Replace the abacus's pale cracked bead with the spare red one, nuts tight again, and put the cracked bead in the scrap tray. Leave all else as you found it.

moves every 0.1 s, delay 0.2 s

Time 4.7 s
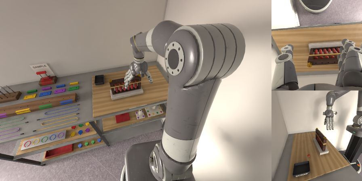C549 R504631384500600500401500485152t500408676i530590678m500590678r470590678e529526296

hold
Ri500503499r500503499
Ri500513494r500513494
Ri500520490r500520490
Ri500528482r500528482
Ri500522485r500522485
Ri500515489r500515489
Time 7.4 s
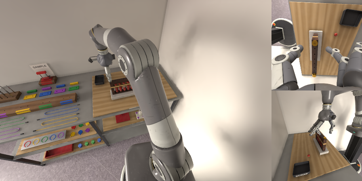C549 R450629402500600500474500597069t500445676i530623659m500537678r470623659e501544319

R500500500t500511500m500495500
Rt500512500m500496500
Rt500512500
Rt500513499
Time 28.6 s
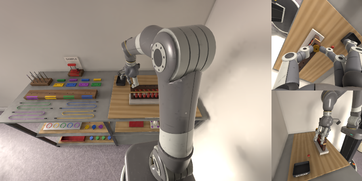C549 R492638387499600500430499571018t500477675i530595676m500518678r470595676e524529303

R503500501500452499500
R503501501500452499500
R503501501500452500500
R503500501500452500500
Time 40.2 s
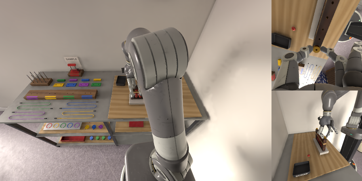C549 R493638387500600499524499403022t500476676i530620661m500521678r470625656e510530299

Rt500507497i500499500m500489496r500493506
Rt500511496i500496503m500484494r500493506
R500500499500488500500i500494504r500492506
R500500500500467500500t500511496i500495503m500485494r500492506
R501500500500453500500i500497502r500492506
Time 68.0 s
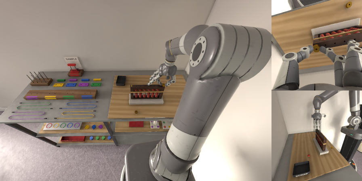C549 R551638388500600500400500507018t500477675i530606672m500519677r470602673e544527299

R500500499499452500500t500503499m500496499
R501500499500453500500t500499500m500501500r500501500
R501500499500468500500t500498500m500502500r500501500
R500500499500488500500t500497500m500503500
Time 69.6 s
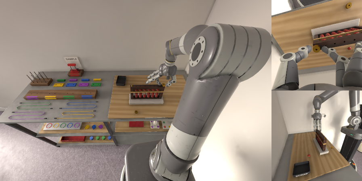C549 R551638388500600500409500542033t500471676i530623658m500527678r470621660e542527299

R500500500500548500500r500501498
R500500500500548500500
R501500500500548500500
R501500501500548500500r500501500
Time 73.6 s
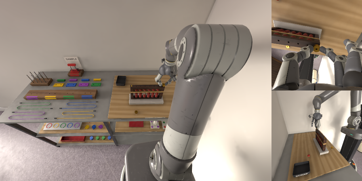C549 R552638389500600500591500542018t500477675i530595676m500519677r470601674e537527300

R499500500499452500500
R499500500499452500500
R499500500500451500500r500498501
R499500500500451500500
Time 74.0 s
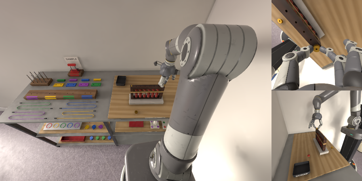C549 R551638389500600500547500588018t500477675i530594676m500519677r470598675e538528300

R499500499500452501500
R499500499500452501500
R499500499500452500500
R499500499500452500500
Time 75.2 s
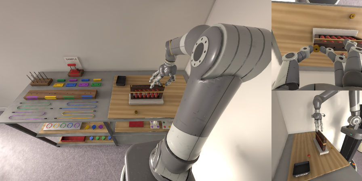C549 R551638388500600500404500471018t500477676i530594676m500519677r470596676e545528299

R500501499500458500500t500499500m500501500
R500500499499476500500t500498500m500503500
Rt500497500m500504500
R500500500500500500500t500496499i500507497m500505500r500507497
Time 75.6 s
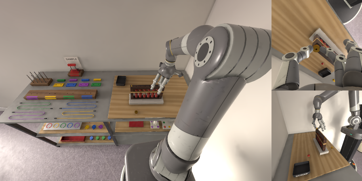C549 R551638388500600500435500424021t500475676i530594676m500520677r470596676e546528299

R500500500500507500500t500496500i500518490m500505501r500516491
R501500500500525500500i500520489r500521487
R500500501500542500500i500519488m500503501r500517488
R499500500500548500500i500514490r500511492
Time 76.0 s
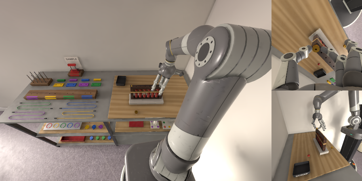C549 R551638388500600499429500429030t500471676i530605671m500525678r470606671e546528299

R499500500500548500500i500509493r500505495
R500500500500548499500i500505495r500505496
R500500501500548499500i500503497r500505496
R500500501500548500500i500504497
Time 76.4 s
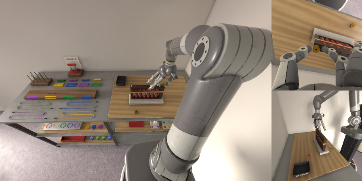C549 R551638388500600500400500504033t500470676i530622660m500527678r470618663e544528299

R500499500500548500500r500505496
R500499500500548500500
R500500500500548500500i500501499
R500500501500548500500
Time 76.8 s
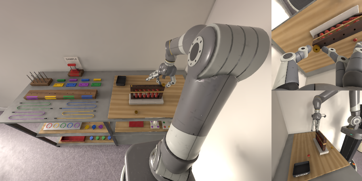C549 R551638388500600500423500564033t500470676i530624657m500527678r470623659e542528300

R500500501500548500500r500501499
R500500500500548500500
R501500500500548500500
R501500500500548499500
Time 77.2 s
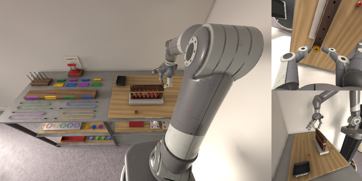C549 R551638389500600499488500599033t500470676i530625657m500527678r470624657e540528300

R500500500500548499500
R500500500500548500500
R501499500501548500500
R501500500500548500500
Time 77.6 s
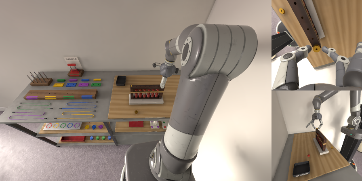C549 R552638389500600499559500581033t500470676i530625657m500527678r470625657e538528300

R500500499500548500500
R500500500500548500500
R500500499500548500500
R500500499500548500500
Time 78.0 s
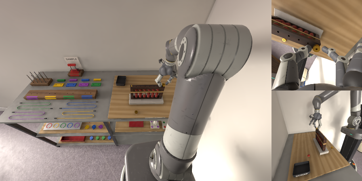C549 R552638389500600500600500510033t500470676i530625657m500527678r470625657e536528301

R500500500500548499500
R500500500500548499500
R500500499500548500500t500503500m500497500e499500499
R500500499500548500500t500505500m500495500
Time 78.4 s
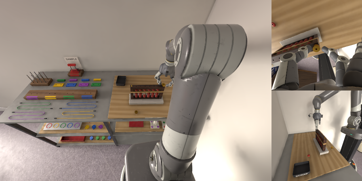C549 R552638388500600500585500447033t500470676i530625657m500527678r470625657e534528301

R501500499500548500500t500505500m500495500
R499500500500548500500t500505500m500495500
R499500500500548500500t500501499m500498499
R500500500500539500500t500504499i500497502m500494498r500497502
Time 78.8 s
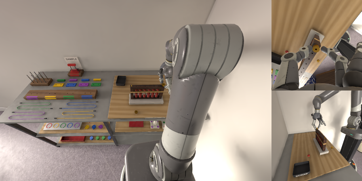C549 R552638388500600500526500403026t500474676i530625657m500523678r470625657e532528301

R500500499500519500500t500508497i500493506m500489495r500493506
R500500499500505500500t500511496i500493506m500485494r500493506
Ri500492506r500492506
Rt500511496i500492506m500486495r500492506
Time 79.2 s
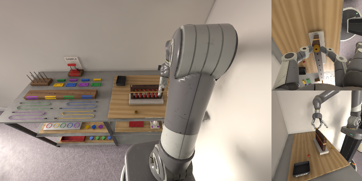C549 R552638388500600500480500402020t500476676i530620660m500519677r470621660e531528300

R500499500500490500500i500492506r500492506
R501499500500470500500i500492505r500492505
R501499500500456500500i500492505r500492505
R500499500500452500500i500492505r500492505
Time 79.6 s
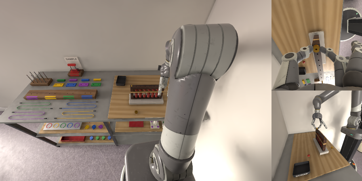C549 R552638388500600500501500400019t500476675i530610668m500519677r470610668e532528301

R500499500500452500500i500492505r500492505
R500499500500452500500i500492504r500492504
R500499500500452500500
R500499500500451500500
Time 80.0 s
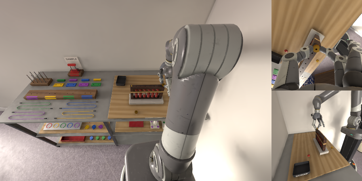C549 R552638388500600500569500427019t500476675i530600674m500519677r470601674e534528301

R500499500500451500500i500496501r500496501
R500499500500452500500
R500499500500452501500
R500499500500452501500
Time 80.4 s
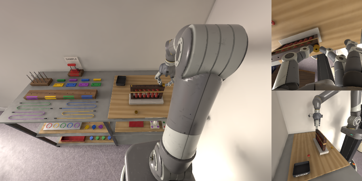C549 R552638388500600500599499485019t500476675i530595676m500519677r470596676e536528300

R499500500500452500500
R499500500500452500500
R499499500500452500500
R500499500500452500500
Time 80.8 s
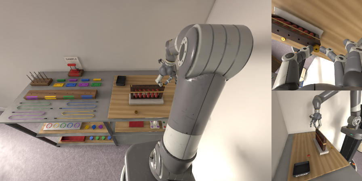C549 R552638389500600500583500556019t500477675i530594676m500519677r470594676e537528300

R499500499500451500500
R499500499500451501500
R500499499500452501500
R499500499500452500500
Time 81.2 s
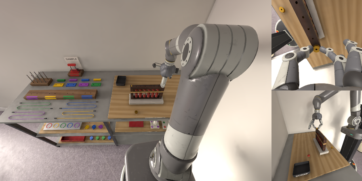C549 R551638389500600500521500598019t500477675i530594676m500519677r470594676e539527300

R499500499500452500500
R500499499499452500500
R500500499499452500500
R500500499500452500500
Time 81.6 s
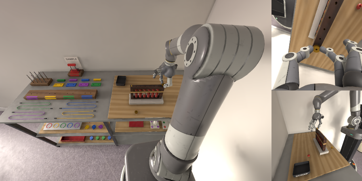C549 R551638388500600500449500586019t500477675i530594676m500519677r470594676e541527299

R500500499500452500500
R500500499500452500500e508500498
R500500499500452500500
R500500499500452500500
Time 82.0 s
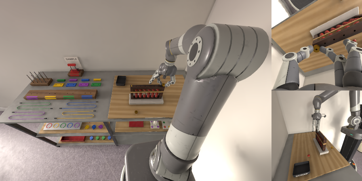C549 R551638388500600500402500520019t500477675i530594676m500519677r470594676e543528299

R500500499500452500500
R501500499500451500500
R501500500500452500500
R500498500500465500500
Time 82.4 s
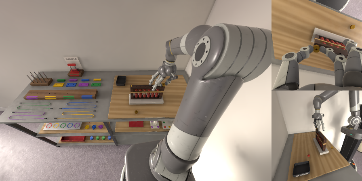C549 R551638388500600500410500455019t500477675i530594676m500519677r470594676e546528298

R500495500500485500500
R500493500
R500492500
R500494500
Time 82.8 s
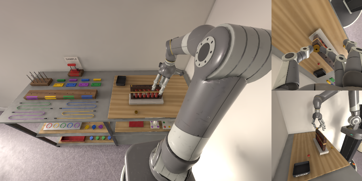C549 R551637388500600500436500423019t500477675i530594676m500519677r470594676e546527298

hold
hold
R500498500
R500492500
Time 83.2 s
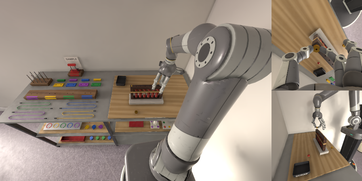C549 R551635388500600500436500423019t500477675i530594676m500519677r470594676e546527297

R500487498
R498492489500504500500t500509498m500487496
R496502479500509500500
R494515470500513500500
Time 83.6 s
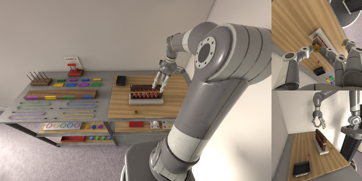C549 R551631387500600500435500424019t500477675i530594676m500519677r470594676e544526294

R493526465500516500500t500508497
R493534468500515500500
R494539472499513500500
R496542476499512500500
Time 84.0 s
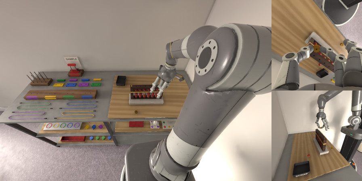C549 R549640374500600500421500439019t500477675i530594676m500520677r470594676e540524287

R496544479500511500500
R496545480500510500500
R496544481500510500500
R497539484500508500500
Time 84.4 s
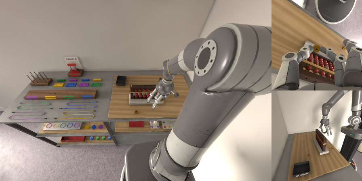C549 R547659363500600500411500455019t500477675i530594676m500520677r470594676e542525291

R497533488500506500500
R498523494
R499514498
R500510499
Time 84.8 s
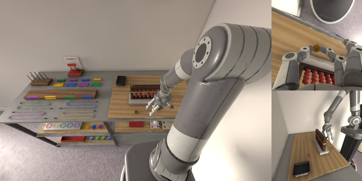C549 R545676357500600499406500465019t500477675i530594676m500520677r470594676e545528299

R501509499
R501509500
R500509500
hold
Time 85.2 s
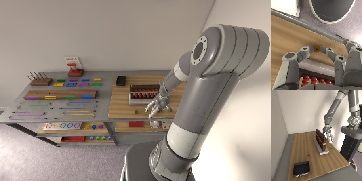C549 R545681357500600499406500465019t500477675i530594676m500520677r470594676e546529303

R500501500
hold
hold
Rt500506498m500490496
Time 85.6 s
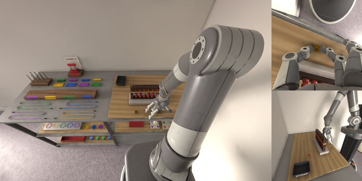C549 R545683357500600500406500465019t500477675i530594676m500520677r470594676e546530305

R500499500t500502499m500497499
Rt500499500m500501500
R500498500t500498500m500502500
R500492500t500497500m500503500
R500485500t500496500m500504500
